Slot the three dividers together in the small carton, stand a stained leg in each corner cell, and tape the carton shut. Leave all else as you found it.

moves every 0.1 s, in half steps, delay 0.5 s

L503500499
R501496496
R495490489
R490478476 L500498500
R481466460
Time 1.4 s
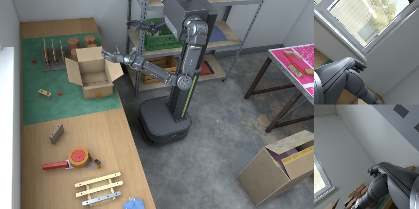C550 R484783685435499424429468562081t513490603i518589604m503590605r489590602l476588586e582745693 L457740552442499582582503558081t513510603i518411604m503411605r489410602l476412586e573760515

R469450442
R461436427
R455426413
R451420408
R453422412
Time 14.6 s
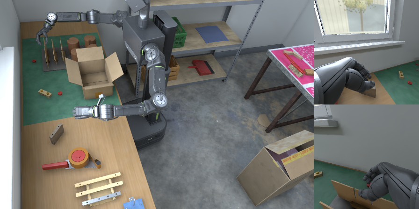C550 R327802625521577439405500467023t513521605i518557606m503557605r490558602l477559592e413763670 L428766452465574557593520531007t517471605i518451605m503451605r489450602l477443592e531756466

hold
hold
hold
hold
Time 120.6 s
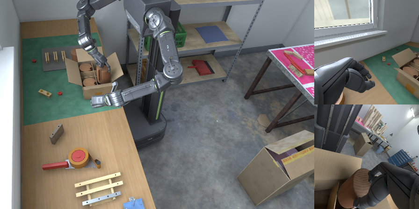C550 R444779552501600501593499462052t514500604i517535553m501594606r491532550l482532545e410722630 L451761467491582557599500515007t517471605i518451605m503451605r489450602l477443592e544702468

hold
hold
R502504504
R501512506
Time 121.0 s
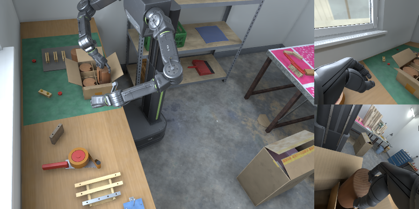C550 R445781552501600501593499462052t514500604i517535553m501594606r491532550l482532545e411723630 L451761467491582557599500515007t517471605i518451605m503451605r489450602l477443592e544702468

R500528507
R500544507
R498564506
R499578504
R499584504
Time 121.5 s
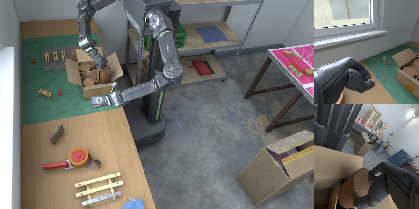C550 R445782553501600501593499462052t514500604i517535553m501594606r491532550l482532545e411724630 L451761467491582557599500515007t517471605i518451605m503451605r489450602l477443592e544702468

R501584503
R502572504
R502558504e519520484
R502540504e512512486
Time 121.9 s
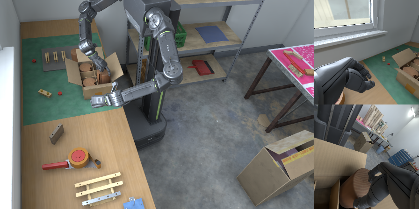C550 R444793553501600501593499462052t514500604i517535553m501594606r491532550l482532545e414727629 L451761467491582557599500515007t517471605i518451605m503451605r489450602l477443592e544702468

R501528503e508508488
hold
hold
hold
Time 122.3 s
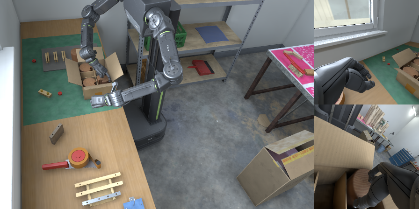C550 R444804553501600501593499462052t514500604i517535553m501594606r491532550l482532545e418732627 L451761467491582557599500515007t517471605i518451605m503451605r489450602l477443592e544702468

hold
Rt496493499m500504499
Rt495488498m500506499
Rt495487497m500508498
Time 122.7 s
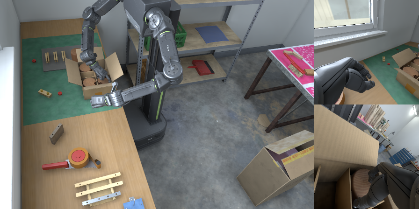C550 R444807553501600501593499462052t514500604i517535553m501594606r491532550l482532545e419733626 L451761467491582557599500515007t517471605i518451605m503451605r489450602l477443592e544702468

R501502503t498493499m500504499
Rt500504501m501499499
Rt501510502m501497500
R501500503t502512502
Rt500505501
Rt500501500m501500500
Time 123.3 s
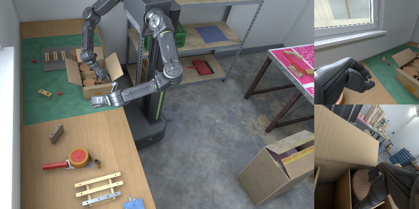C550 R444807553501600501593499462066t509489602i517535553m501600605r491532550l482532545e419733626 L451761467491582557599500515007t517471605i518451605m503451605r489450602l477443592e544702468

Rt500499500
Rt500498500
Rt500498500
Rt500499500
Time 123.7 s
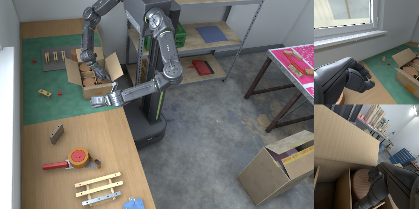C550 R444808553501600501593499462057t510497604i517535553m503598604r491532550l482532545e419733626 L451761467491582557599500515007t517471605i518451605m503451605r489450602l477443592e544702468

Rt500501500
R501496503
R501488503
R501474503t499501500
R501450503
R501424503
R499400504
R494384505500502500500
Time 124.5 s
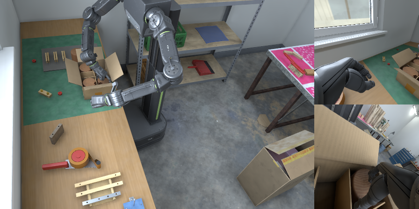C550 R444807553501600501593499462057t510496604i517535553m503598604r491532550l482532545e419733626 L451761467491582557599500515007t517471605i518451605m503451605r489450602l477443592e544702468

R475382512500510500500e460446531
R448390520501520498500
R416420530501532498500
R392450537501542498500
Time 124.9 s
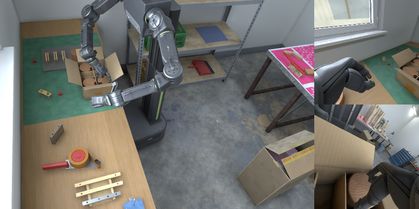C550 R444797553501600501593499462057t509497604i517535553m503598604r491532550l482532545e416730629 L451761467491582557599500515007t517471605i518451605m503451605r489450602l477443592e544702468

R377476542500548500500
R372490545500550500500
R372496548499550502500
R377498552499550502500
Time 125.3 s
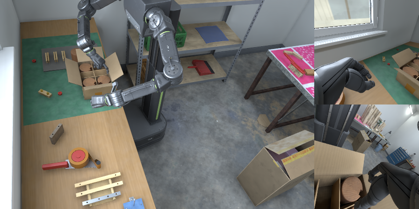C550 R438780555501600501589500454057t509497604i517535553m503598604r491532550l482532545e410721635 L451761467491582557599500515007t517471605i518451605m503451605r489450602l477443592e544702468

R384500556501550503500
R391500563502550501500e505476557
R402502571502550501500e509476562
R411502577499550502500e512476564
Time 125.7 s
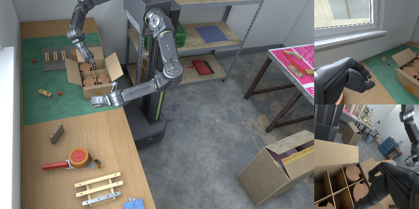C550 R415777562502600501572499430057t509497604i517535553m503598604r491532550l482532545e409717646 L451761467491582557599500515007t517471605i518451605m503451605r489450602l477443592e544702468

R422502585499550502500
R431504591499550502500
R439504599501550503500
R448504605501552503500
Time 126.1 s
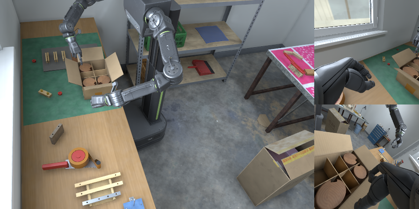C550 R400778571501600501553500415057t509497604i517535553m503598604r491532550l482532545e410714656 L451761467491582557599500515007t517471605i518451605m503451605r489450602l477443592e544702468

R452504608501552503500
R459504610500550500500
R463508613500550500500
R471512613500548500500
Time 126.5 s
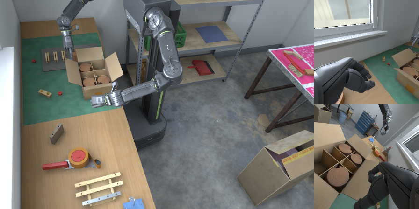C550 R387778586501600500524500403057t509497604i517535553m503598604r491532550l482532545e413711667 L451761467491582557599500515007t517471605i518451605m503451605r489450602l477443592e544702468

R492526606499538502500
R519540596500526500500
R541552579502514501500
R550554561
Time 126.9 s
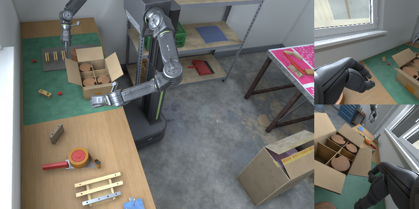C550 R381779601501600500500500400057t509497604i517535553m503598604r491532550l482532545e419706679 L451761467491582557599500515007t517471605i518451605m503451605r489450602l477443592e544702468

R548548540
R537536523
R524522511
hold
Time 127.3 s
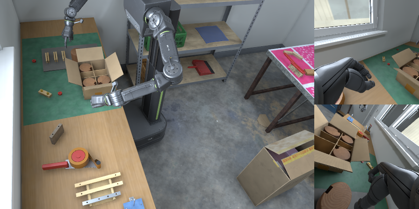C550 R383786618500600500482500402057t509497604i517535553m503598604r491532550l482532545e425701687 L451761467491582557599500515007t517471605i518451605m503451605r489450602l477443592e544702468

hold
hold
hold
hold
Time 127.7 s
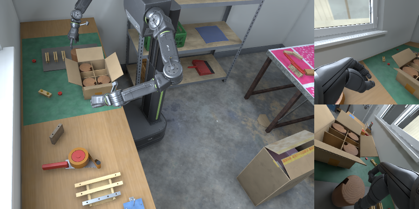C550 R388791622500600500482500402057t509497604i517535553m503598604r491532550l482532545e427701689 L451761467491582557599500515007t517471605i518451605m503451605r489450602l477443592e544702468

hold
R503500499
R502500497
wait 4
Rt500499500m500512495
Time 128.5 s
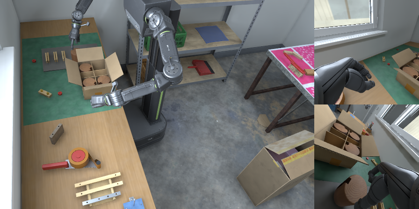C550 R388792622500600500482500402057t509497604i517535553m503598604r491532550l482532545e427702689 L451761467491582557599500515007t517471605i518451605m503451605r489450602l477443592e544702468

hold
Rm500511495
hold
hold
hold
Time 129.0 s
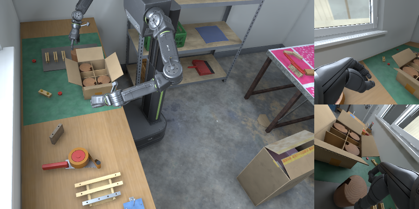C550 R388792621500600500482500402061t509497604i517535553m503604602r491532550l482532545e427702689 L451761467491582557599500515007t517471605i518451605m503451605r489450602l477443592e544702468

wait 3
R502506501
R502516501
R502536501499502502500e495520487
R501552503e494530481
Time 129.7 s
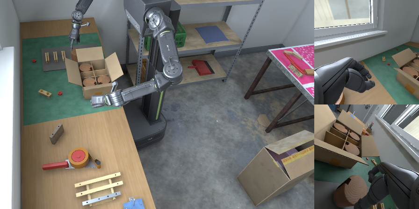C550 R388792621500600500482500402065t509496604i517535553m503611599r491532550l482532545e427702689 L451761467491582557599500515007t517471605i518451605m503451605r489450602l477443592e544702468

R501562503
R501562503
R502552501500500500500
R503540502
R502524501
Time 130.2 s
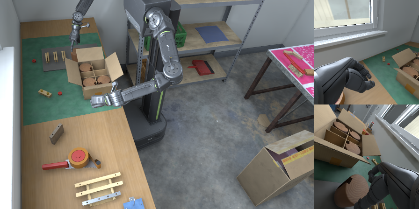C550 R388798621500600500481500402065t509496604i517535553m503611599r491532550l482532545e427704688 L451761467491582557599500515007t517471605i518451605m503451605r489450602l477443592e544702468

hold
hold
hold
hold
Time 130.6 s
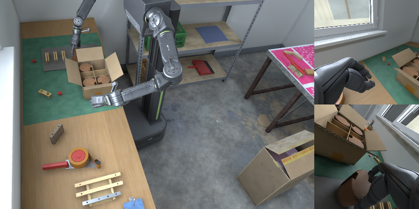C550 R388805621500600500481500402065t509496604i517535553m503611599r491532550l482532545e427711684 L451761467491582557599500515007t517471605i518451605m503451605r489450602l477443592e544702468

Rt501504500m500486506
Rm500484507
Rm500484506
Rm500484504
Rm500483503
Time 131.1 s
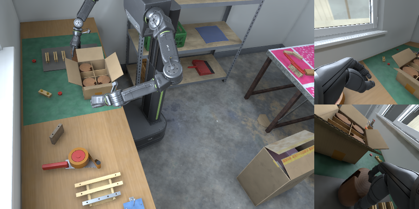C550 R388807622500600500481500402064t509496604i517535553m503611599r491532550l482532545e427712684 L451761467491582557599500515007t517471605i518451605m503451605r489450602l477443592e544702468

Rt500502500m500483503
Rt501506501m500483502
Rt501510501m500483502
Rt501514501
